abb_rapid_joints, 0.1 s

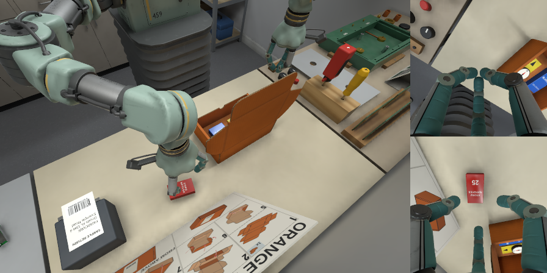R joints 97 32 -103 71 -112 101 51, 604 -242 103, -1 0 -100, -71 70 1, 68, tips 0 -42 147, 37 21 147, -36 21 146. L joints 107 45 -102 111 -112 104 12, 464 220 155, 0 0 -100, 94 -33 0, 6, tips 0 11 147, 9 -5 147, -9 -5 147. Torso joints 360. Base. Camera 800 -301 578, -46 30 -84, 55 84 1
T_ROB_R: MoveAbsJ [97.2,32.4,-102.6,71.0,-112.3,100.9,50.6], vmax, fine, tool0;
T_ROB_R: g_MoveTo 67.7;
T_ROB_R: Set_thumb [0.0,-42.2,146.6];
T_ROB_R: Set_index [36.6,20.5,146.6];
T_ROB_R: Set_middle [-36.0,20.6,146.4];
T_ROB_L: MoveAbsJ [106.8,45.4,-102.2,110.7,-111.8,103.5,11.9], vmax, fine, tool0;
T_ROB_L: g_MoveTo 5.8;
T_ROB_L: Set_thumb [0.0,11.1,146.5];
T_ROB_L: Set_index [9.5,-5.1,146.8];
T_ROB_L: Set_middle [-9.5,-5.1,146.8];
Set_torso [360.4];
Set_base [0.0,0.0,0.0];

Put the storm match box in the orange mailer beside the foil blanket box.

T_ROB_R: MoveAbsJ [97.2,31.5,-102.8,68.7,-112.4,100.8,49.5], vmax, fine, tool0;
T_ROB_R: g_MoveTo 67.0;
T_ROB_R: Set_thumb [0.0,-42.6,146.0];
T_ROB_R: Set_index [36.0,20.9,146.6];
T_ROB_R: Set_middle [-36.1,21.0,145.8];
T_ROB_L: MoveAbsJ [106.8,45.4,-102.2,110.8,-111.7,103.5,12.0], vmax, fine, tool0;
T_ROB_L: g_MoveTo 5.9;
T_ROB_L: Set_thumb [0.0,11.6,146.6];
T_ROB_L: Set_index [8.9,-5.1,146.5];
T_ROB_L: Set_middle [-8.9,-5.1,146.5];
